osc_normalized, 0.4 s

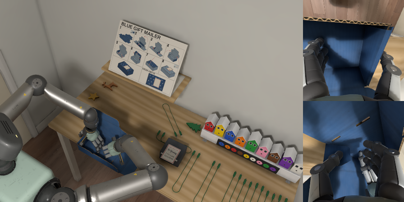R 524 -79 829, 16 49 -86, -88 46 10, 47, tips 0 -34 145, 23 30 147, 0 30 147, -23 30 147. L 509 65 811, 0 18 -98, -2 98 18, 120, tips 0 70 145, 23 -72 146, 0 -68 146, -23 -70 146. Base. Camera -123 -682 2243, 57 32 -75, 52 -85 3

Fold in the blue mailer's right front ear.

[-0.132, -0.427, -0.006, 0.032, 0.001, 0.240, 0.27, 0.000, 0.011, -0.006, 0.000, 0.000, 0.000, 0.000, 0.000, 0.000, 0.000, 0.000, 0.000, -0.002, -0.003, 0.001, 0.000, 0.000, 0.000, -0.95, 0.000, 0.000, 0.000, 0.000, 0.018, 0.006, 0.000, -0.009, 0.003, 0.000, 0.008, 0.008, 0.000, 0.000, 0.000]
